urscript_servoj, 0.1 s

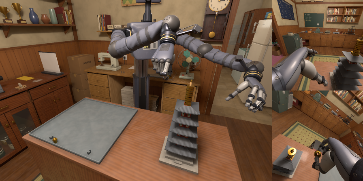R joints 79 14 -57 69 29 -103 78, 702 -142 394, 6 7 -100, 74 -68 0, 11, tips 17 29 106, 18 64 107, 7 45 62, -10 42 56, -22 42 51. L joints 71 13 -30 17 97 -55 -33, 787 145 293, 3 -70 -71, -93 24 -28, 96, tips 15 12 123, 21 -106 124, 4 -106 125, -13 -107 122, -28 -104 102. Torso joints 805. Base. Camera 1151 -387 580, -88 23 -42, 26 97 -1
servoj([1.3718, 0.2515, -0.9875, 1.1995, 0.5073, -1.8053, 1.3640]) # right
rq_move(226) # right
set_thumb([0.017, 0.029, 0.106]) # right
set_index([0.018, 0.064, 0.107]) # right
set_middle([0.007, 0.045, 0.062]) # right
set_ring([-0.010, 0.042, 0.056]) # right
set_little([-0.022, 0.042, 0.051]) # right
servoj([1.2350, 0.2190, -0.5317, 0.3021, 1.6893, -0.9629, -0.5836]) # left
rq_move(0) # left
set_thumb([0.015, 0.012, 0.123]) # left
set_index([0.021, -0.106, 0.124]) # left
set_middle([0.004, -0.106, 0.125]) # left
set_ring([-0.013, -0.107, 0.122]) # left
set_little([-0.028, -0.104, 0.102]) # left
set_torso([0.805])
set_base([0.000, 0.000, 0.0000])

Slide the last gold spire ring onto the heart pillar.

servoj([1.4260, 0.1206, -0.9951, 1.0178, 0.4942, -1.7165, 1.3101]) # right
rq_move(255) # right
set_thumb([0.017, 0.031, 0.105]) # right
set_index([0.019, 0.059, 0.106]) # right
set_middle([0.007, 0.045, 0.063]) # right
set_ring([-0.011, 0.043, 0.056]) # right
set_little([-0.021, 0.041, 0.052]) # right
servoj([1.2311, 0.2215, -0.5332, 0.3117, 1.6879, -0.9625, -0.5771]) # left
set_base([0.000, 0.000, 0.0001])
